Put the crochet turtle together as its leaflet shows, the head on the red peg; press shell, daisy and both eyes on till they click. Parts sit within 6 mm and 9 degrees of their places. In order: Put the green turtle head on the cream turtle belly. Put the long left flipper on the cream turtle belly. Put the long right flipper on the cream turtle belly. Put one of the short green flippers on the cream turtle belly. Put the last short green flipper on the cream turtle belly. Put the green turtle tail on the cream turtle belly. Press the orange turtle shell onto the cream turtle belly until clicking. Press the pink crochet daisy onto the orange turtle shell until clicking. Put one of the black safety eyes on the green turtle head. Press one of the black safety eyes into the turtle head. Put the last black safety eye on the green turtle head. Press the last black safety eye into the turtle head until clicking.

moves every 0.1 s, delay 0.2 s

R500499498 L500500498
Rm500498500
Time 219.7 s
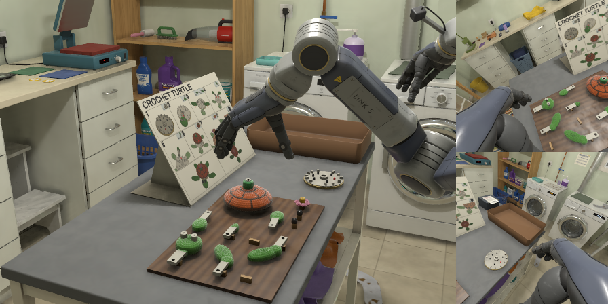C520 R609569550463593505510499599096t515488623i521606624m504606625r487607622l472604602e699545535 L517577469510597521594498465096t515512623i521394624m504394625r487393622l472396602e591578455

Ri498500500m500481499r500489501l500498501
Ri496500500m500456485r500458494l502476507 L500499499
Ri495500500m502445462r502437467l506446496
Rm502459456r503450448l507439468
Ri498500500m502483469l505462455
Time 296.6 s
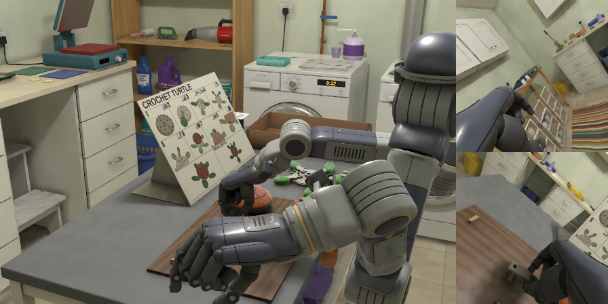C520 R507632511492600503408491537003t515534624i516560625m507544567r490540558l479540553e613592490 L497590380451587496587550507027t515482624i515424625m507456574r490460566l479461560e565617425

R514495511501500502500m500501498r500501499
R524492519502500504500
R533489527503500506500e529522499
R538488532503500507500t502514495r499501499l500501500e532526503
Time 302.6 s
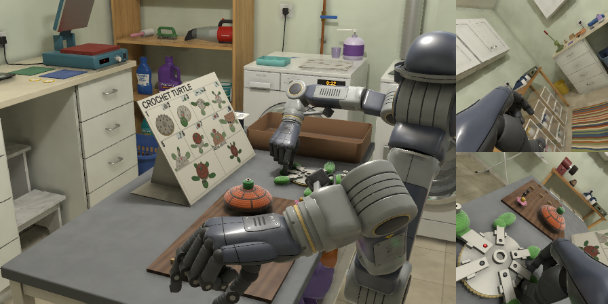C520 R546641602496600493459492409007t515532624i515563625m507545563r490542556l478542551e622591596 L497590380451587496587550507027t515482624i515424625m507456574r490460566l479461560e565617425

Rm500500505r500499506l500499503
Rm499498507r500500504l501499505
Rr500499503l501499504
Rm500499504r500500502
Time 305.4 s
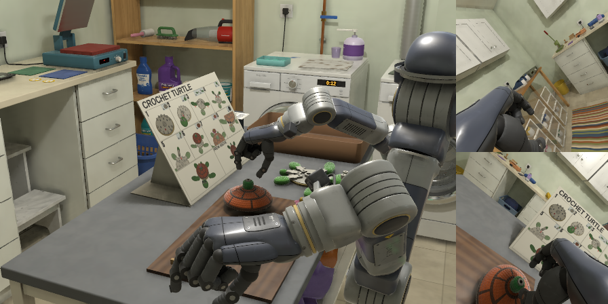C520 R517618547477597510410475536024t515520624i516574626m506543574r490540566l478539559e613610567 L497590380451587496587550507027t515482624i515424625m507456574r490460566l479461560e565617425

R501502500
R501508500500501500500
R501514500500502500500
R501515499500502500500
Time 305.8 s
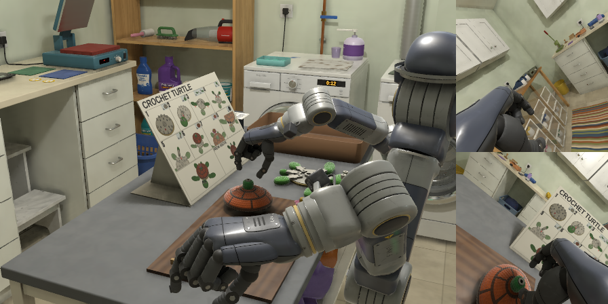C520 R517618547478597509410476537024t515520624i516574626m506543574r490540566l478539559e614610567 L497590380451587496587550507027t515482624i515424625m507456574r490460566l479461560e565617425

R501513499t500501500i500499500
R501512500t500506500i500493499r500501499
R501508501t500501500i500498500r500501500
R502504500t500504499i500496499
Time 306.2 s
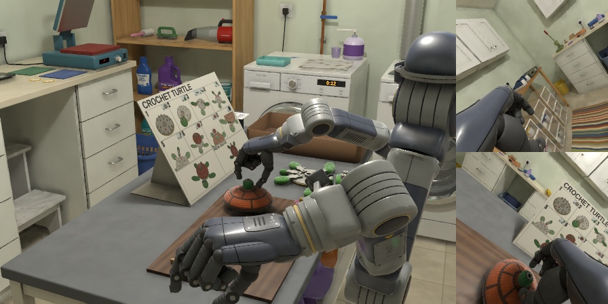C520 R516625546478597510411476539023t515520624i516573626m506543574r490540566l478539559e615612566 L497590380451587496587550507027t515482624i515424625m507456574r490460566l479461560e565617425

R502501500t501513497i501488497m500500498r500500498l500500498
Rt501521495i502479494m500500497r500500497l501500497
Rt502522494i503478493m500500497
Rm500500497r500500497l501501498
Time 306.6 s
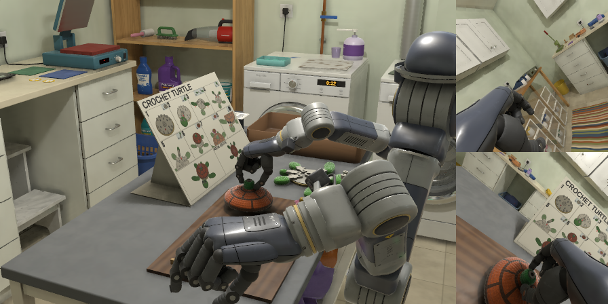C520 R517627546478597510411476539012t516528623i516566624m506543572r490541565l478539558e616613565 L497590380451587496587550507027t515482624i515424625m507456574r490460566l479461560e565617425

R501497500t502522493i503478492m500500497r500500497l501500498
R501489500t501516495i501484495m500500497l500500498
R501483500t501509498i501492498m500500497r500500497l500500498
R501480500i501493499m500500497l500500498
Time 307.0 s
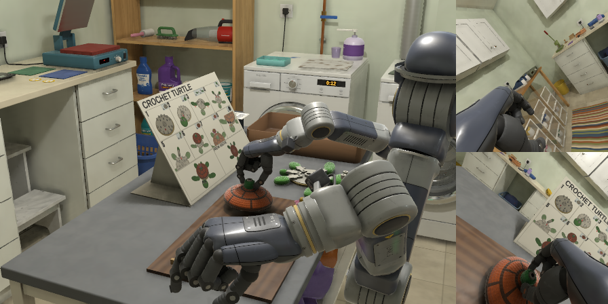C520 R517626546478597510411476539010t515528624i515564624m506543568r490540561l479540555e616613565 L497590380451587496587550507027t515482624i515424625m507456574r490460566l479461560e565617425

R501483500m500500497r500501497l500501498
R501491500t500509498l500501498
Rt500511498i502488497m500501498
Rt500514497i502485496r499501498l500501499
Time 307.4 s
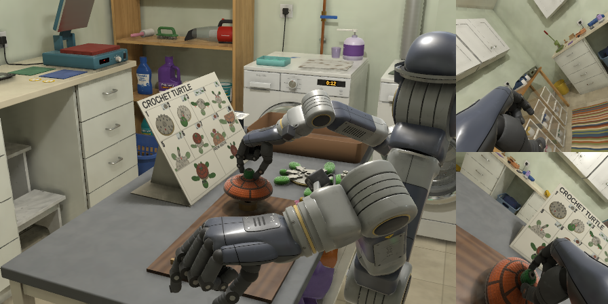C520 R516619546478597510411476539011t516528624i515566625m506543565r490541558l479540553e613611566 L497590380451587496587550507027t515482624i515424625m507456574r490460566l479461560e565617425

Rt501517495i503483495m500501499l500501499
R504498503500500501500t502522493i503480493m500501499r500501499
R511495510499500503500t502524492i503478492r500501499
R518493518498499504500t502525491i503477491e521509509
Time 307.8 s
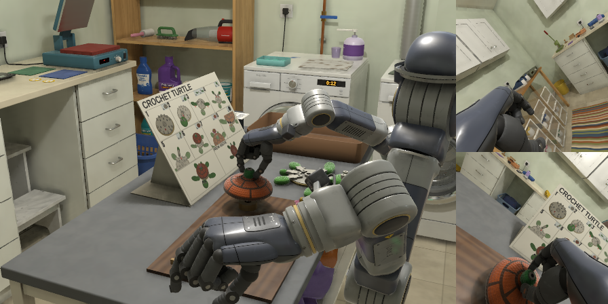C520 R516619547478597510411476539011t515528624i516564625m506544563r490542556l478542551e613610566 L497590380451587496587550507027t515482624i515424625m507456574r490460566l479461560e565617425

R526493526498499503500t501519494i503482494
R531492531499499502500t501511497i502490497r500501500
R533492533500498501500
R533493534501498499500t501514496i502487496
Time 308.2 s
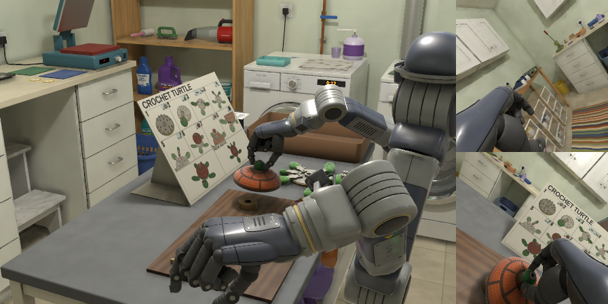C520 R525616555473596507412473538011t515528624i515564625m506545562r490543556l478542551e622614569 L497590380451587496587550507027t515482624i515424625m507456574r490460566l479461560e565617425

R532495534501499497500t501517495i502483495
R529498530501499496500t501519494i503481494
R523501524500499495500t502522493i504479493e512500507
R516504517500500494500t502524491i504477491e507498507
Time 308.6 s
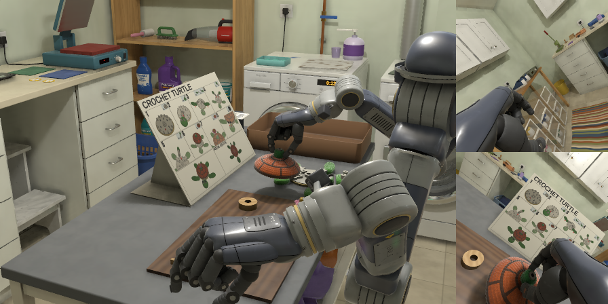C520 R538614570475596508410474536011t515528624i515564625m506545562r490543556l478542551e634619570 L497590380451587496587550507027t515482624i515424625m507456574r490460566l479461560e565617425

R509507510500500496500t502523492i503479492
R504509503t501515496i501486496
Rt501510497i502491497
hold
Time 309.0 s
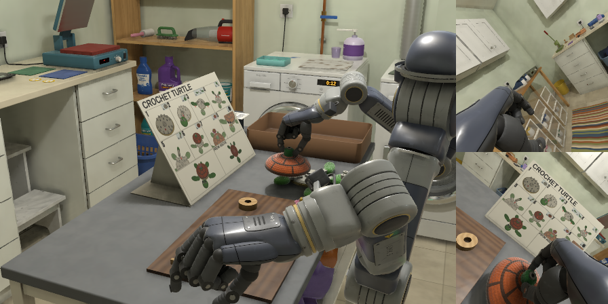C520 R544616576481598507409480535011t515529624i515564625m506545562r490543556l478542551e639619571 L497590380451587496587550507027t515482624i515424625m507456574r490460566l479461560e565617425

hold
Ri501490497
R504500504
R511500511499501500500
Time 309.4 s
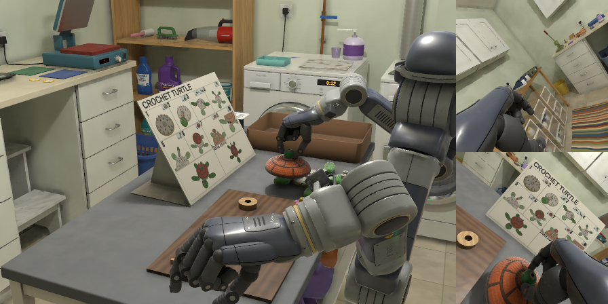C520 R544617576481598508409480535012t515528624i516565625m506545562r490543556l478542551e639620570 L497590380451587496587550507027t515482624i515424625m507456574r490460566l479461560e565617425

R518500518
R523500523499501499500
R524500525499501499500
R524500526499501499500
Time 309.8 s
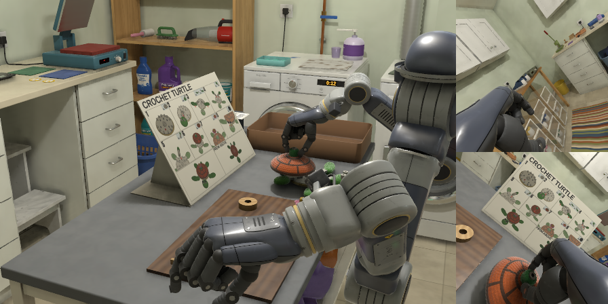C520 R549617582481598507409480536012t515528624i516565625m506545562r490543556l478542551e643621569 L497590380451587496587550507027t515482624i515424625m507456574r490460566l479461560e565617425

R523502524499501499500
R519508519
R514513514
R507516507
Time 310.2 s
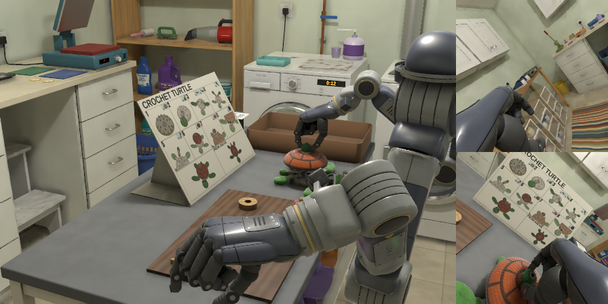C520 R559619592483598506409482538012t515528624i516565625m506545562r490543556l478542551e648623567 L497590380451587496587550507027t515482624i515424625m507456574r490460566l479461560e565617425

R503516502
R501513500
R501508499
hold
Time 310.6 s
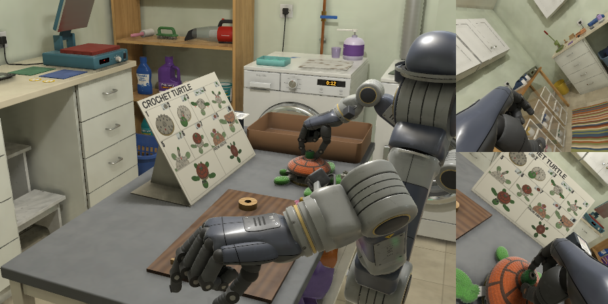C520 R561625595483598506409482538012t515528624i516565625m506545562r490543556l478542551e652625561 L497590380451587496587550507027t515482624i515424625m507456574r490460566l479461560e565617425

Rt501512497i501487497
Rt502515496i502485496
Rt502518495i503482494
R501500500t502521493i504479492
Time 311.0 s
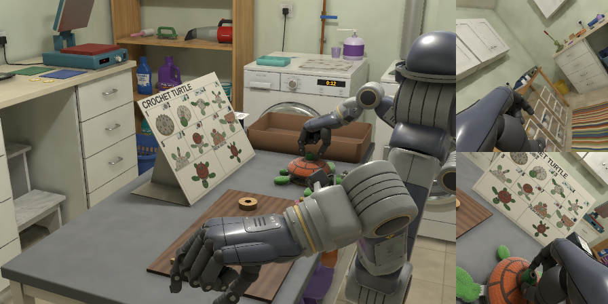C520 R561626595483598506409482538011t515529624i515565625m506545562r490543556l478542551e652625559 L497590380451587496587550507027t515482624i515424625m507456574r490460566l479461560e565617425

R501494500t502523492i503476491
R501488500499500500500
R503485501t502518494i503483494e498496514
R508486502t501511497i502490497
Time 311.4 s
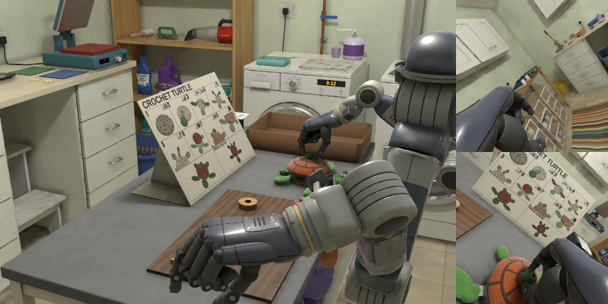C520 R561625595483598506409482538011t515529624i515564625m506545562r490543556l478542551e652625560 L497590380451587496587550507027t515482624i515424625m507456574r490460566l479461560e565617425

R516491504t501510498i502491498
R522495507
R524496507
R524496507t501513496i501488496
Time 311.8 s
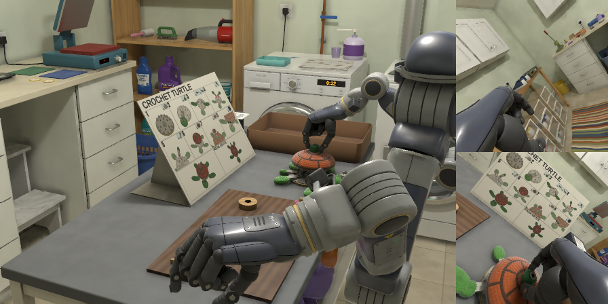C520 R565620596483598505409483538012t515528624i516565625m506545562r490543556l478542551e652624563 L497590380451587496587550507027t515482624i515424625m507456574r490460566l479461560e565617425

R523497507t502516495i502485495
R523496508t502518494i502482494
R524496508t501512497i501488497
R523497507t501510497i501490497
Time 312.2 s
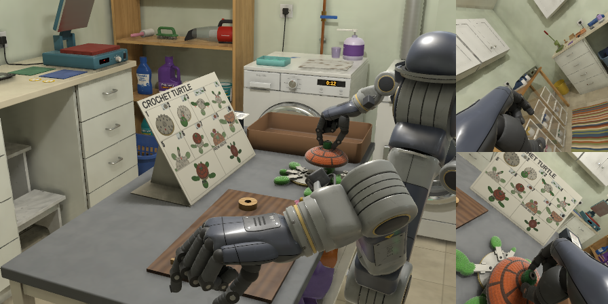C520 R575619600483598505409482538011t515529624i516564625m506545562r490543556l478542551e655625559 L497590380451587496587550507027t515482624i515424625m507456574r490460566l479461560e565617425

R520497506
R514498504
R508499502
hold
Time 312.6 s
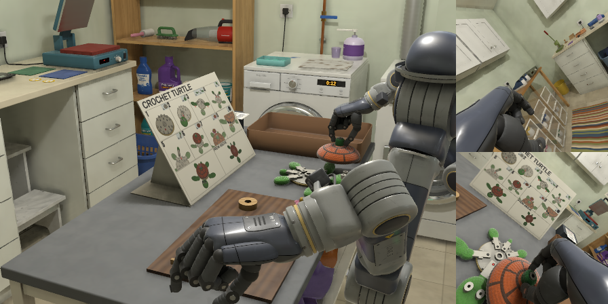C520 R584617603483598505409482538011t515528624i515564625m506545562r490543556l478542551e657626556 L497590380451587496587550507027t515482624i515424625m507456574r490460566l479461560e565617425

R501499500
hold
R497500499
R488500495
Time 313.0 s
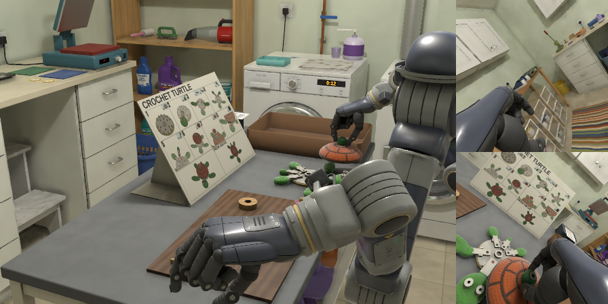C520 R585617603483598505409483538012t515528624i515564625m506545562r490543556l478542551e657626556 L497590380451587496587550507027t515482624i515424625m507456574r490460566l479461560e565617425

R478500492
R472500490500500499500
R469500489
R468499489t501513497i502488497
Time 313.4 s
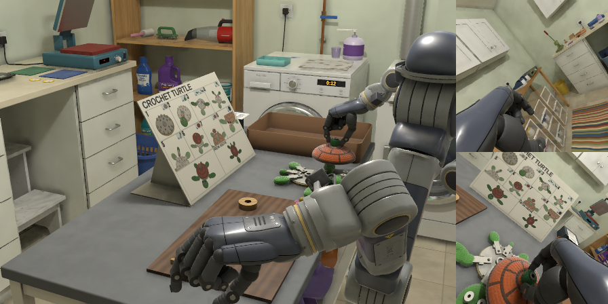C520 R578617600484599505409483538012t515528624i515564625m506545562r490543556l478542551e656626558 L497590380451587496587550507027t515482624i515424625m507456574r490460566l479461560e565617425

R471502489500500500500t501516496i503486496e491494516
R477507491t501519495i503483495
R484512494500500500500t502521493i503480493
R493516496500500500500t502522492i503478492
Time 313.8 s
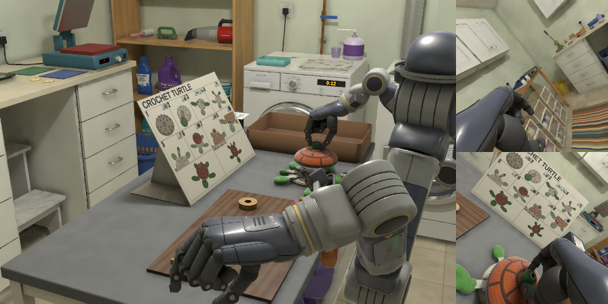C520 R564618596485599505409484538011t515529624i516565625m506545562r490543556l478542551e651623566 L497590380451587496587550507027t515482624i515424625m507456574r490460566l479461560e565617425

R499516499
R502513500t501514496i501485496
R502508500t501509498i501490497
R501503500i501490497
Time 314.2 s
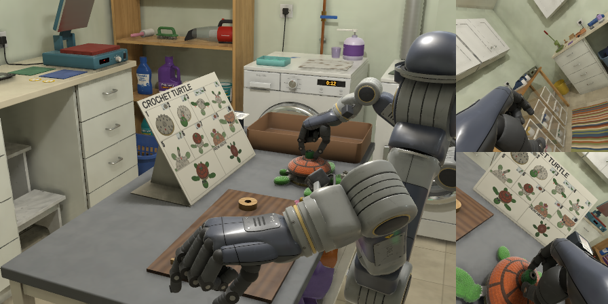C520 R561625594486599505409485538010t515530624i516564625m506545562r490543556l478542551e651624563 L497590380451587496587550507027t515482624i515424625m507456574r490460566l479461560e565617425

hold
hold
R501504500
R501509500t502516495i502486496
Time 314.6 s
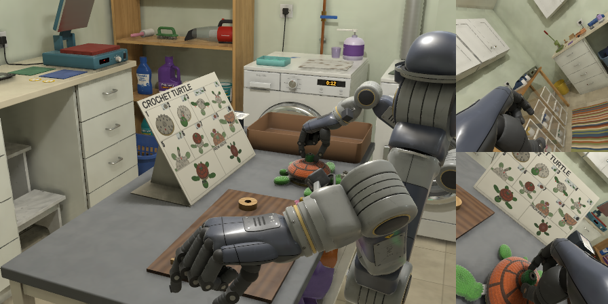C520 R561627594486599505409485538011t515528624i516564625m506545562r490543556l478542551e652625561 L497590380451587496587550507027t515482624i515424625m507456574r490460566l479461560e565617425

R501511500t502517495i502485495
R501515501t503520493i503481493
R500519501t503523492i504476491
R499522501t503526490i504472489
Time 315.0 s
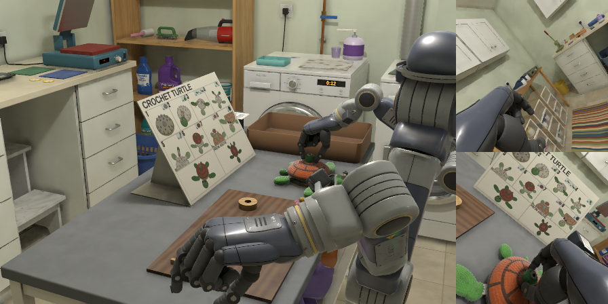C520 R561628594484599506409483538010t515529624i515565625m506545562r490543556l478542551e652625560 L497590379450587496586550507027t515482624i515424625m507456574r490460566l479461560e565617425

R499522501t504529488i505469486
R498522501t503532486i502465483
Rt504531487i499465482
Rt507530487
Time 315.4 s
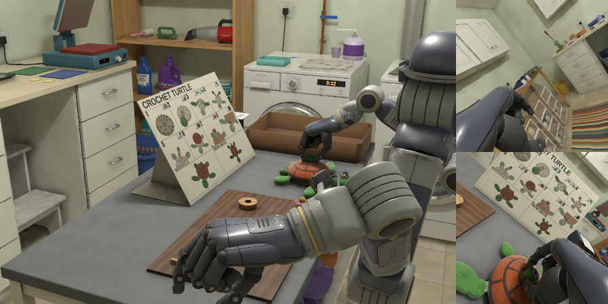C520 R562629593484599505409483538006t513534621i520565625m506545562r490543556l478542551e653625559 L498590379450587496586550507027t515482624i515424625m507456574r490460566l479461560e565617425

R498519506t508529488i504466483
R499511506t507526490i503468485
R499503506t507525491i503470486
R500499505t507524491i503471487
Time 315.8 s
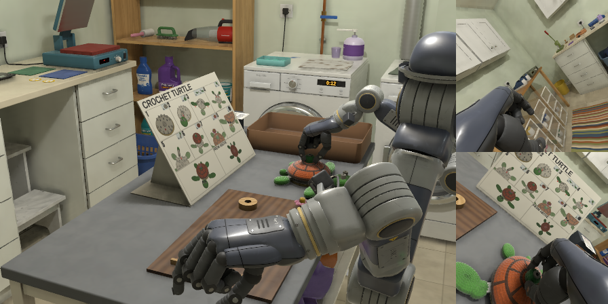C520 R561629593485599505409484538006t511534621i517565625m506545562r490543556l478542551e653625559 L498590379450587496586550507027t515482624i515424625m507456574r490460566l479461560e565617425

R501496503t506524491i503473488
R502496501
Rt505521493i503477491
Rt504513496i503485495
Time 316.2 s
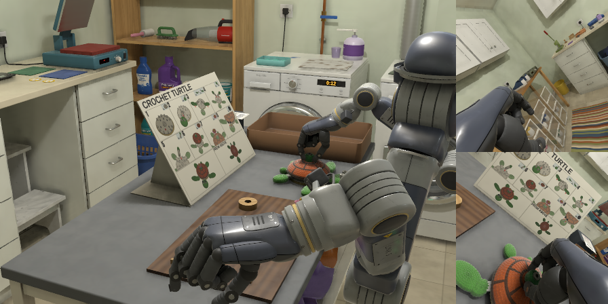C520 R561628595486599505409485538007t512532622i515564625m506545562r490543556l478542551e652625561 L496590380451587496587549507027t515482624i515424625m507456574r490460566l479461560e565617425

R501498500t503509498i502490497
hold
hold
hold
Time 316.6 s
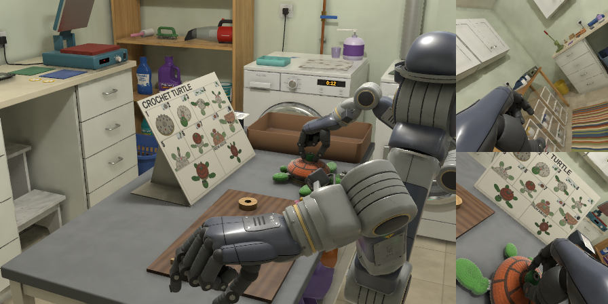C520 R561627594486599505409485538009t512530623i516564625m506545562r490543556l478542551e652625561 L497590380451587496587550507027t515482624i515424625m507456574r490460566l479461560e565617425

Rt502511497
hold
R501501500t502512497i502489497
R501502500t501509498i501491498
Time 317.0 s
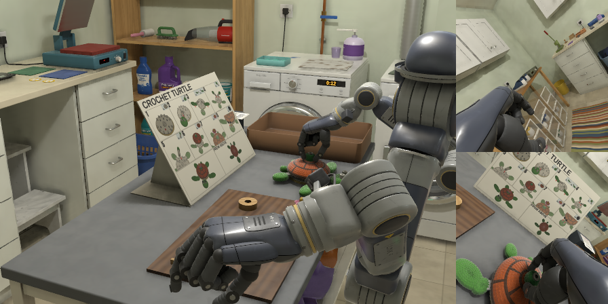C520 R561627594486599505409485538009t512530623i516564625m506545562r490543556l478542551e652625561 L497590380451587496587550507027t515482624i515424625m507456574r490460566l479461560e565617425

Rt500502499i500497499
Rt500498500i499500499
Rt500497500i500501499
R502500500t500496500i500503500
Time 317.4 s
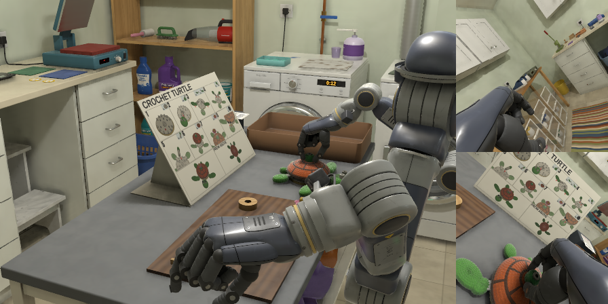C520 R561628594486599505409485538010t511530623i516565625m506545562r490543556l478542551e652625560 L497590380451587496587550507027t515482624i515424625m507456574r490460566l479461560e565617425

Rt500495500i500504500m500500501
Rt502494501i500506501m500499505r500500503l500500503
Rt503495501m500498507r500497506l501498505
Rt503496501m500498508r500498504l500499503
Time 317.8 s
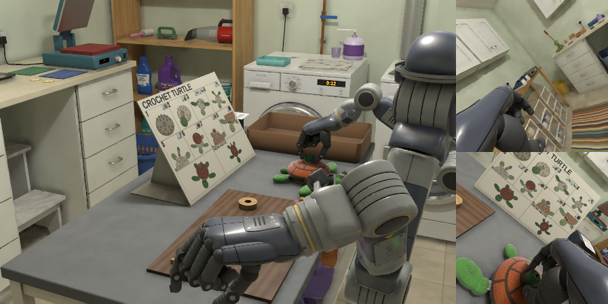C520 R561628594485599505409485538016t511525623i516569625m506545563r490543556l478542551e652625560 L497590380451587496587550507027t515482624i515424625m507456574r490460566l479461560e565617425

Rm500500506r500498506l500498504
Rm500501504r500499505l500499504
Rm500501503l501499503
Rl501500502
